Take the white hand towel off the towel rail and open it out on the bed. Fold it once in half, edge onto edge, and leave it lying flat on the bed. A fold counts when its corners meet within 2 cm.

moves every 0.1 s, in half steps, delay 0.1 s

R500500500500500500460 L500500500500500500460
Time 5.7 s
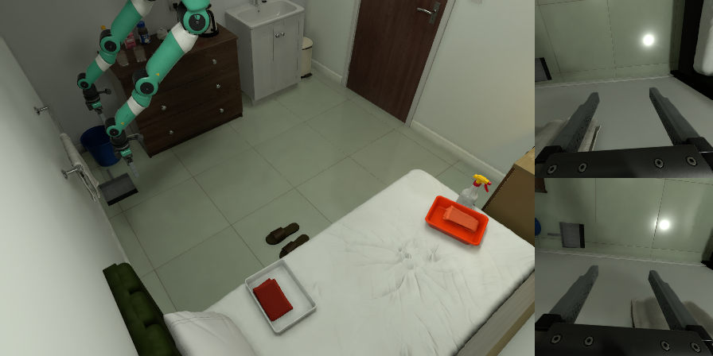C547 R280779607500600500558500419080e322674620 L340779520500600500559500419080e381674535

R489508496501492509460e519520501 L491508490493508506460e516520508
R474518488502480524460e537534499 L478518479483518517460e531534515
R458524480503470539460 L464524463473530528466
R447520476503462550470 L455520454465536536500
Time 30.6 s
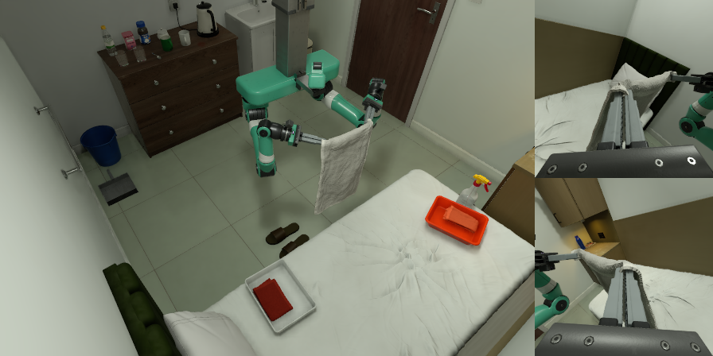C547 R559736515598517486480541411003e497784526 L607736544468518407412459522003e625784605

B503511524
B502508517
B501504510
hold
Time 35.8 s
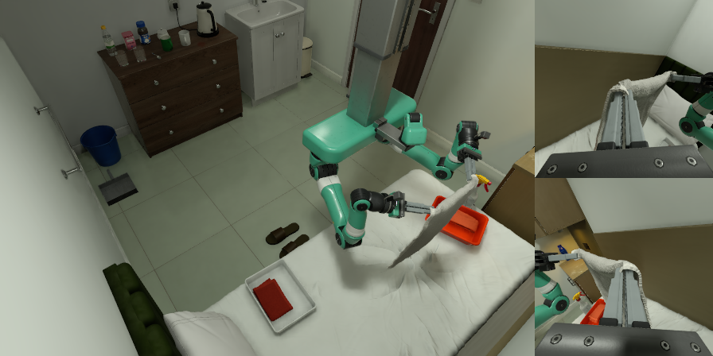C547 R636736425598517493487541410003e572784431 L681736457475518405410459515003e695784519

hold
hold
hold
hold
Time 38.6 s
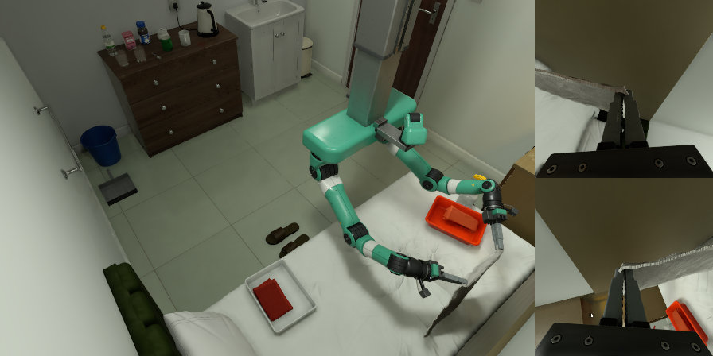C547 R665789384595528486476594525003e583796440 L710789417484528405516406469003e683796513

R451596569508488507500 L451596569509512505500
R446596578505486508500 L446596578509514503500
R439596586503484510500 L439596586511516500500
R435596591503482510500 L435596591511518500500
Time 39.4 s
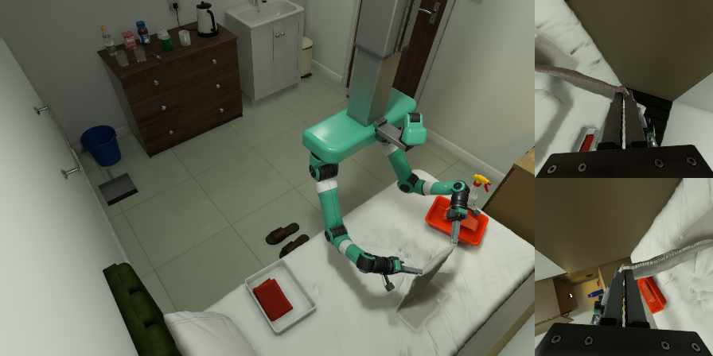C547 R643825415592539504462589524003e567825463 L688825447468539414511411456003e666825535

R437594590496484511500 L435592589509518493500
R438594588496484511500 L437592590509516493500
R437592590496482511500 L437592590510516491500
R437592590495482513500 L437592590510518491500
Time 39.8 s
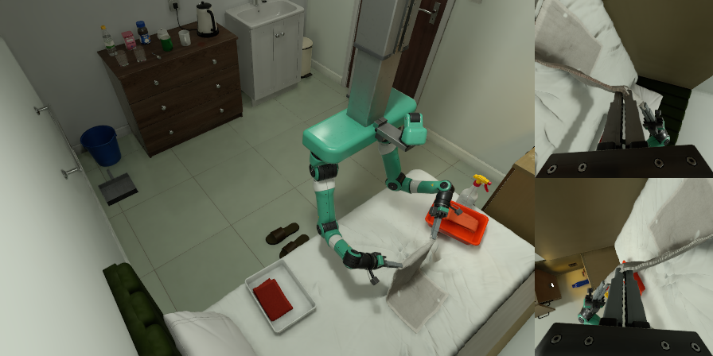C547 R632841430589544512454587518003e560832477 L677841463462545419503413451003e655832546

R437590590493482512500 L435590589510518491500
R436592587493482512500 L437590590510518491500
R438592588491480512500 L437590590509520488500
R438592588491478512500 L438592588509522488500
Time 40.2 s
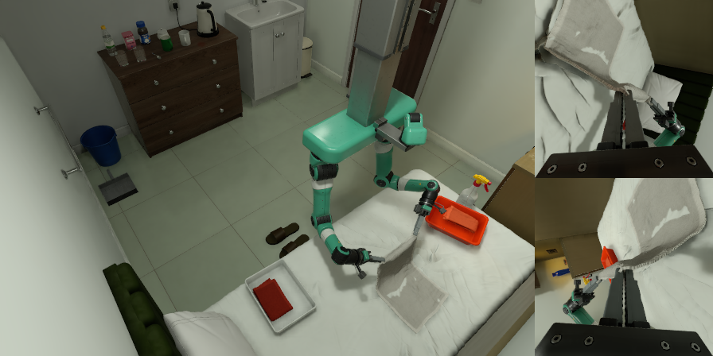C547 R621857446584551519447584509003e556836491 L666857479456551426492416447003e643836555

R438592588489476513500 L436592587509524486500
R438592588489476513500 L438592588507524486500
R436590587487474512500 L437590590506526483500
R438588588488474510500 L438588588506526485500
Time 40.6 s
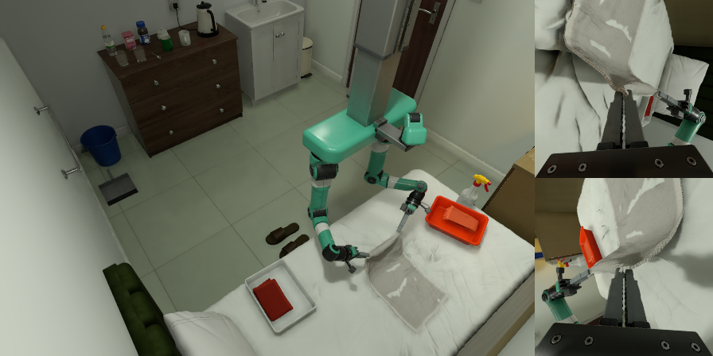C547 R609874462577558527441581495003e553837504 L654874494451558435477419446003e632836561

R439586584488474510500 L439584584506526485500
R443584581488474509500 L443582581506526485500
R444580577488474509500 L446580578506526485500
R447576574488476509500 L446578576503526486500
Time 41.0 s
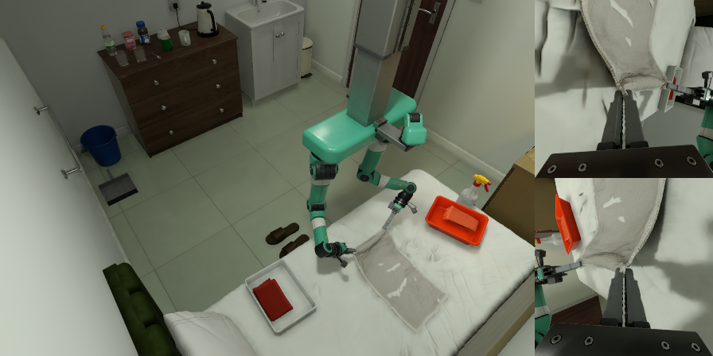C547 R600887475570563533439577482003e553836511 L645887507447563443464423448003e625836563

R450570571489476507500 L449570571502524488500
R454560566490478505500 L452560566502524490500
R458548557492478504500 L460548558502522490500
R462536550492480504500 L466536552501520492500
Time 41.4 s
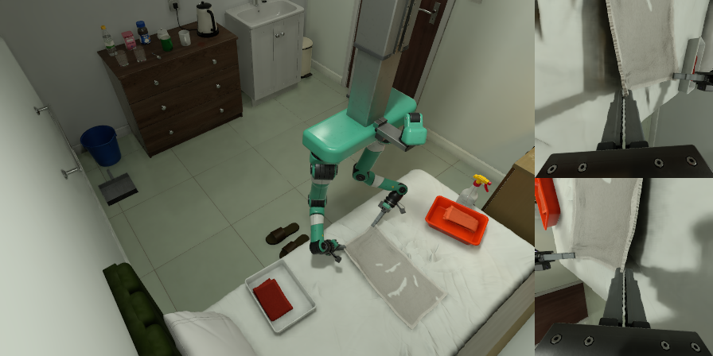C547 R590900488563567539441574467003e555835518 L635900521443568453450426454003e617834564

R470526542493482502500 L472524543500516494500
R474518537495486502500 L474516535500514496500
R483510524497490501500 L483510524499510497500
hold
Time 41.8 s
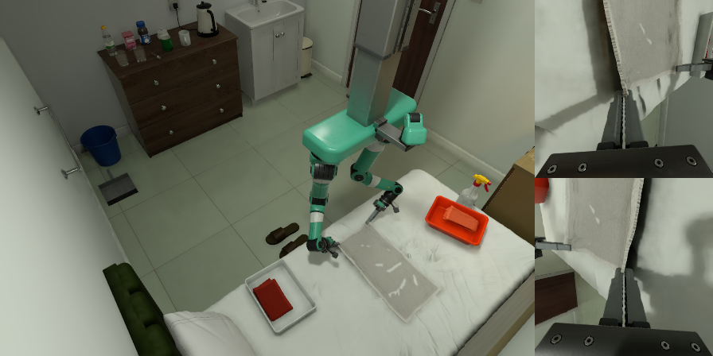C547 R585904495559569542444572460003e557834521 L630903528442569457444428459003e614834562

hold
hold
hold
hold
hold
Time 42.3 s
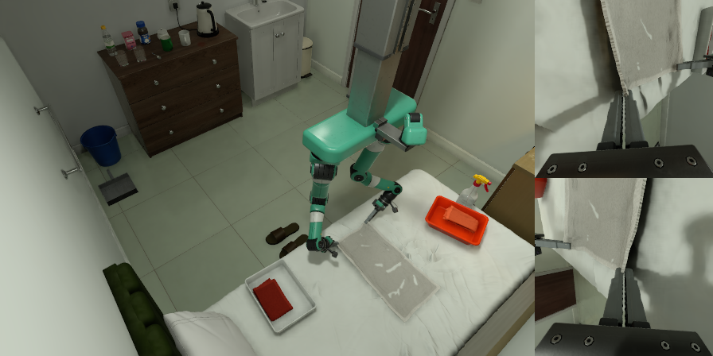C547 R585904495558569543444572459003e557834521 L630904528441569458444428459003e614834562

R504484495512520507500 L504482495509482510500
R508466490526540512500 L507466492520462520500
R512452485534556517500 L510452484529444526500
R513448481535562519500 L511448481531436526500
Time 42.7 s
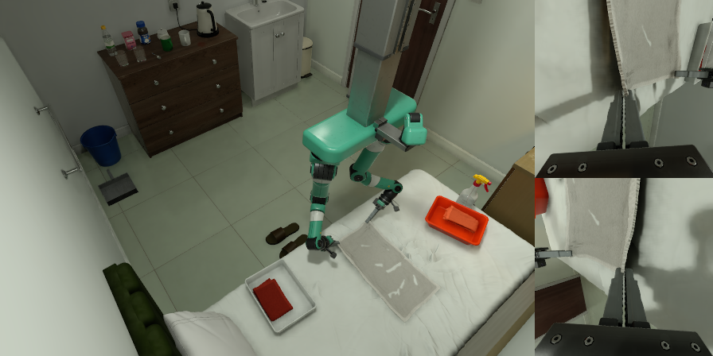C547 R586899494562568539434572479003e558833523 L631899527444568454459428443003e612833562

R517444476540570523500 L515444476534428529500
R520442473547580524500 L519442471538420535500
R525438467558588523500 L523440466540414547500
R529438462565592520500 L527438461541408556500
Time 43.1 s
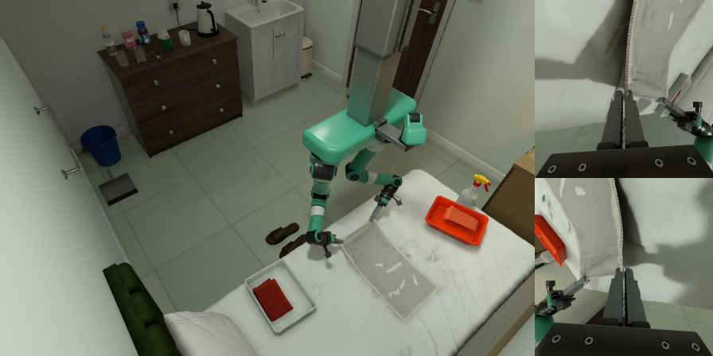C547 R590889489567569527426560531003e560831528 L634889522453569445506441420003e606831562

R530440458573590516500 L530440458540410564500
R531444456576584513500 L531446456537414567500
R529452455577576511500 L533452457535424568500
R528458457575568510500 L532458459535432568500
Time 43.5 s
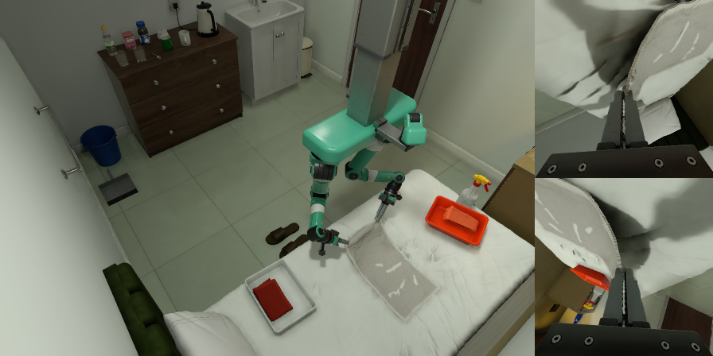C547 R595879482573565521452526584003e558832527 L640879514457565437565474428003e608832564

R528462457572560512500 L530462458535440566500
R530464458572556514500 L530464458538442565500
R530466458572558518500 L530468458541442562500
R531470456573560522500 L531470456544440561500
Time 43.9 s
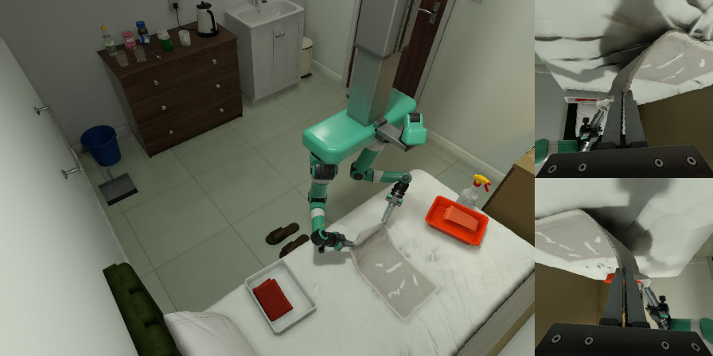C547 R600872474575562523485483597003e554834519 L645872507455562436588518456003e617834565

R533474457572560520500 L531474456542440560500
R530478458565558515500 L528478457537442556500
R521486472546542508500 L519486471523460541500
L509492486
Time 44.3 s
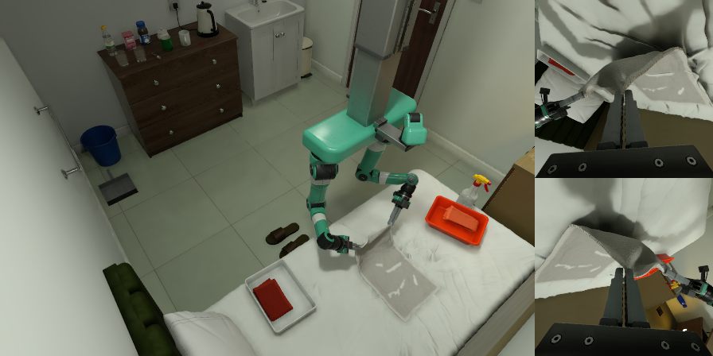C547 R606868467575562522520447583003e553836512 L650868500456562435584553493003e624836564

hold
L500500500502498501500
R500500500
L500500500
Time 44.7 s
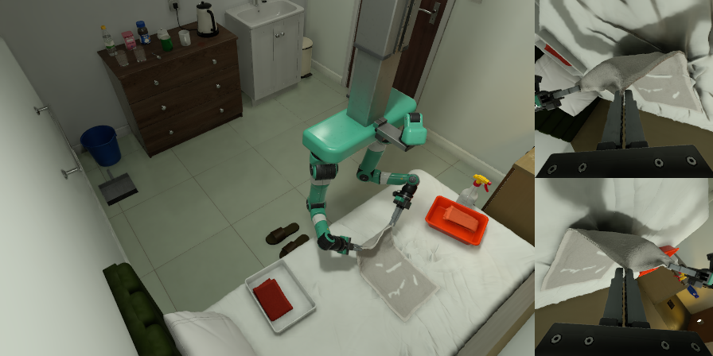C547 R606868467576561521522445580003e553836512 L651868499456562435583556496003e624836564

hold
hold
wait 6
B502500500
B510500500
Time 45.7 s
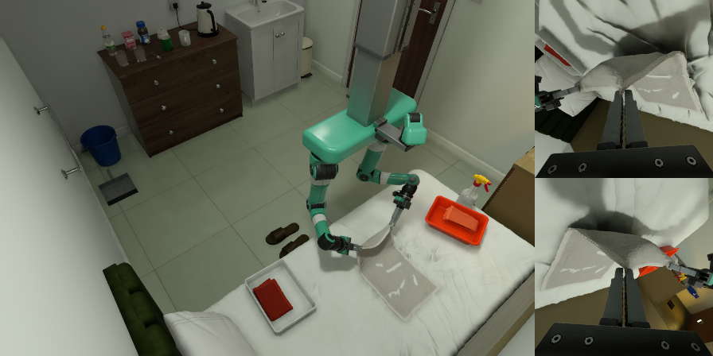C547 R606868467576562521522445580003e553836512 L651868499456562435583556496003e624836564

B523500500
B538500500
B550500500
B559500500
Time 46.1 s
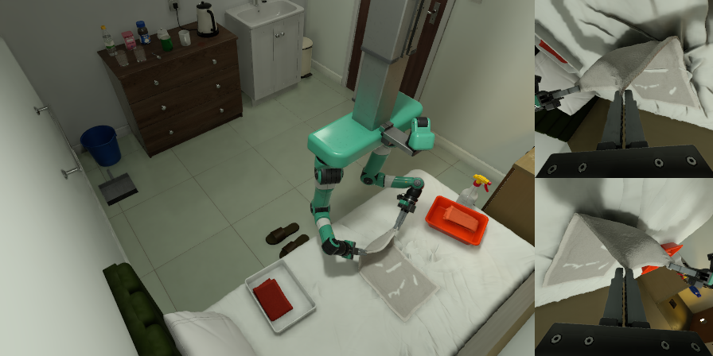C547 R614868456576561521522445580003e561836501 L659868488456562435583556496003e632836552

R501500496502500501500 B563500500
R500500500 B564500500
B560500500
B554500500
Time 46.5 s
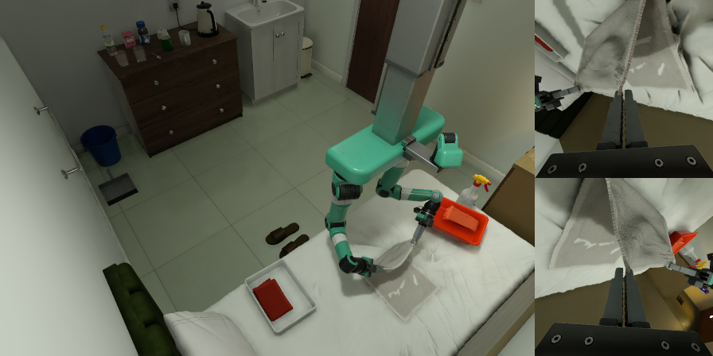C547 R630868434576561522522444580003e576836479 L674868466456562435583555496003e648836531

B544500500
B531500500
B517500500
hold
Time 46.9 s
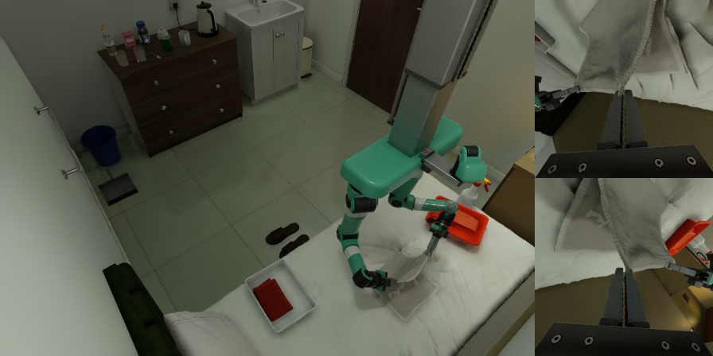C547 R638868422576562522522444580003e585836467 L683868454456562435583555496003e656836519

hold
hold
hold
hold
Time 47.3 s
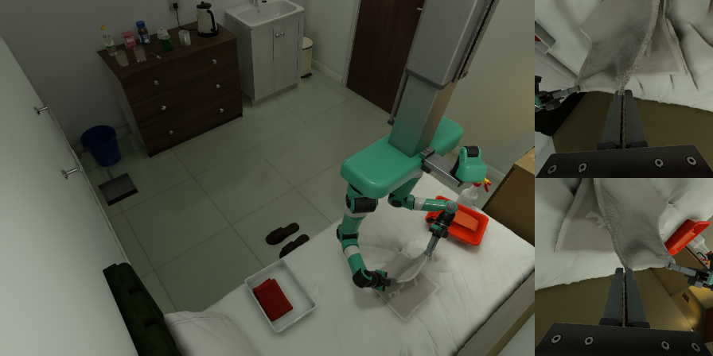C547 R638868423576562522522444580003e585836468 L682868456456562435583556496003e656836520

hold
hold
hold
hold
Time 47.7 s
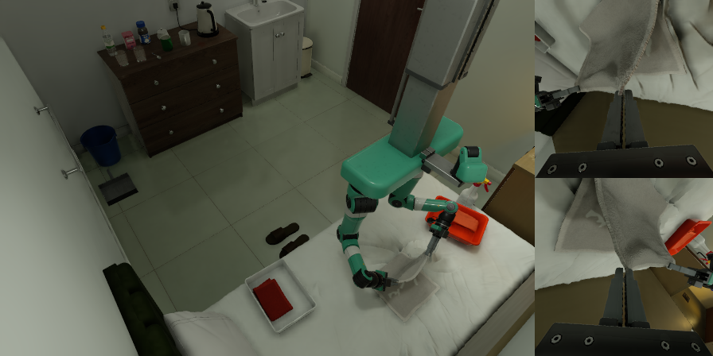C547 R638868423576562522522444580003e585836468 L682868455456562435583556496003e656836520

hold
hold
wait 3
R513518477509502503500 L513518477507498509500
R524536453520504509500 L527536455515496516500
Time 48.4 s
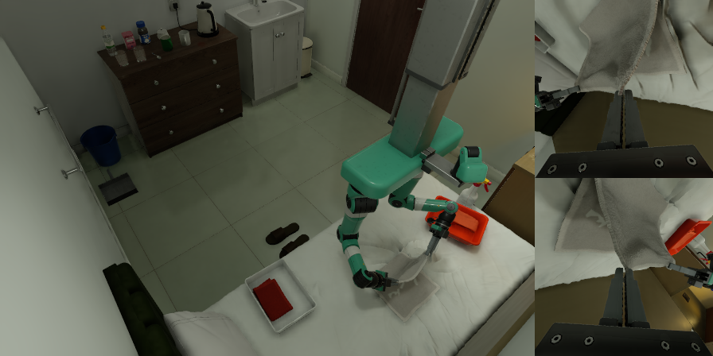C547 R638869422576562522523443579003e585836466 L683868455455562435582557497003e657836519

R534550436526506512500 L538550437520494520500
R536552432527506514500 L541554436521494518500
R530558443524506515500 L535560447521494518500
R525562449524506517500 L528564453524494517500
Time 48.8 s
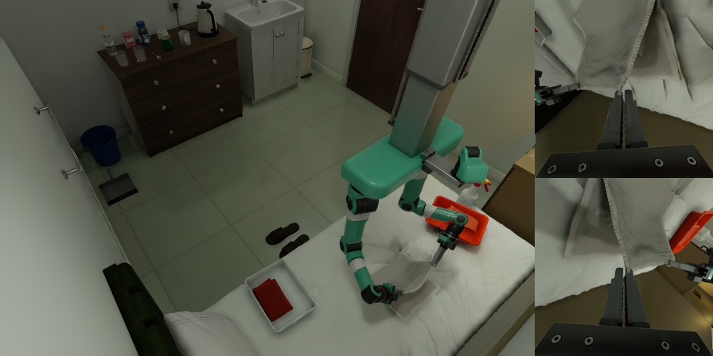C547 R644878411572563531529433568003e587836450 L689878444449563442574566506003e671836512

R522568453524506517500 L527570457524494515500
R521572454523506519500 L526574458525494513500
R519574460521504518500 L524574464525496513500
R515572469517502517500 L519570471522498510500
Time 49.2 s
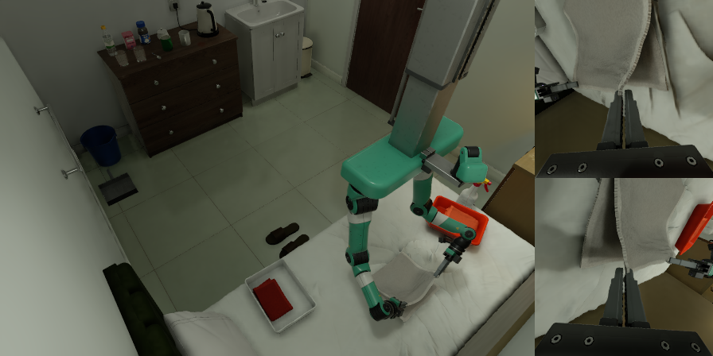C547 R648890403566565538539428557003e592833434 L694891436444565449567572518003e683834503

R513562477512500513500 L515560478518500509500
R511550483509498510500 L511548483512502507500
R507536488506498507500 L509538488
R505526491504498506500 L507528492506502502500
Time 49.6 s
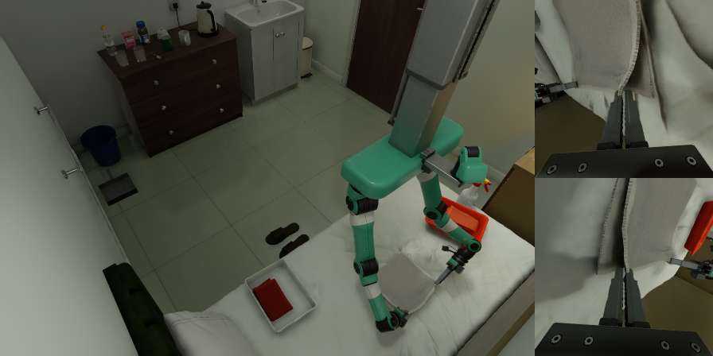C547 R651900399561566543542427553003e597826420 L696900433440567455564573524003e694828493

R502516494
hold
L500502500
hold
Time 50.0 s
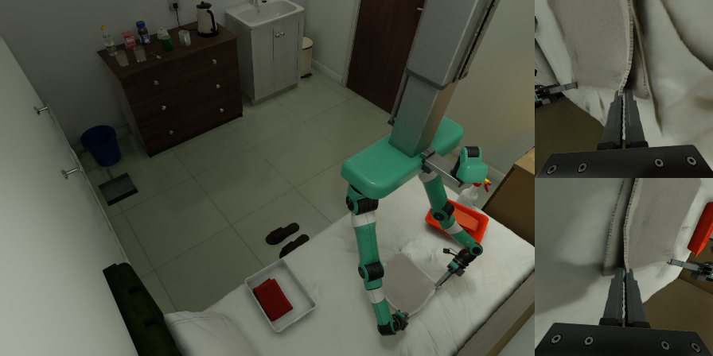C547 R651902399560567544543427553003e598823416 L697902432440567457564573525003e697826491

hold
L500500500
hold
hold
